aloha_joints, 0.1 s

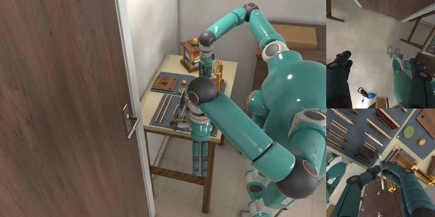R joints 63 100 -50 127 -83 85 -68, 344 -369 176, -2 -7 -100, 41 -91 5, 0, tips 0 -7 145, 12 8 147, -12 9 146. L joints 110 90 -61 98 -65 115 -49, 399 351 417, 0 -1 -100, 0 -100 1, 126, tips 0 75 145, 12 -74 147, -12 -74 147. Torso joints 466. Base. Camera 430 937 1111, 9 -74 -66, -100 -7 -5
[1.923, 1.569, -1.067, 1.717, -1.136, 2.009, -0.854, 1.00, 0.000, 0.075, 0.145, 0.012, -0.074, 0.147, -0.012, -0.074, 0.147, 1.104, 1.739, -0.875, 2.220, -1.455, 1.486, -1.186, 0.00, 0.000, -0.007, 0.145, 0.012, 0.008, 0.147, -0.012, 0.009, 0.146, 0.466, 0.000, 0.000, 0.000]

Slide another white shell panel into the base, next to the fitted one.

[1.924, 1.569, -1.067, 1.718, -1.136, 2.009, -0.853, 1.00, 0.000, 0.075, 0.145, 0.012, -0.074, 0.147, -0.012, -0.074, 0.147, 1.109, 1.828, -0.855, 2.161, -1.373, 1.532, -0.976, 0.00, 0.000, 0.006, 0.139, 0.012, -0.003, 0.143, -0.012, 0.000, 0.142, 0.466, 0.000, 0.000, 0.000]
